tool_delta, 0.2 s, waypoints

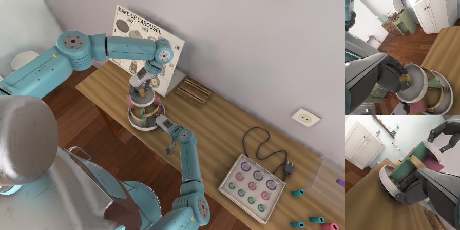R -66 878 419, -31 88 35, -58 -47 66, 1, tips 15 36 124, 24 51 126, 6 52 124. L -128 693 489, 1 100 0, 88 0 47, 20, tips 15 -29 124, 24 -64 125, 6 -66 125. Base. Camera 923, 1 88 47, 100 -1 0

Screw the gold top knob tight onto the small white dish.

R500501499500500500499t501512496i498494498m499494496 L500499501500500508501t500501500i500499500m500499500 B500500500
